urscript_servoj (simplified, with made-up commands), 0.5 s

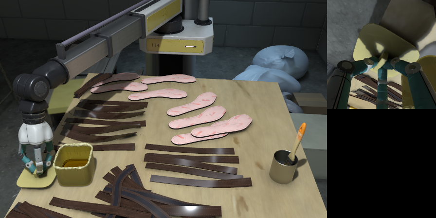R joints 21 193 190 6 -73 -112, 895 -299 29, 31 0 -95, 0 100 0, 6, tips 0 -15 146, 7 6 143, -7 6 144. Torso joints 364. Camera 1518 137 704, -82 -9 -57, -10 99 0
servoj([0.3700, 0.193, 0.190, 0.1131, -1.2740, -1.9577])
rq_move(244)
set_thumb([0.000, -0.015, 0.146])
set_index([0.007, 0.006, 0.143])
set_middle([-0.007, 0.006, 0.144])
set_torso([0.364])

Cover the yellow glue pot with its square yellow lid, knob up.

servoj([0.3781, 0.189, 0.187, 0.1294, -1.2342, -1.9714])
rq_move(255)
set_thumb([0.000, -0.004, 0.141])
set_index([0.002, -0.002, 0.140])
set_middle([-0.002, -0.003, 0.140])
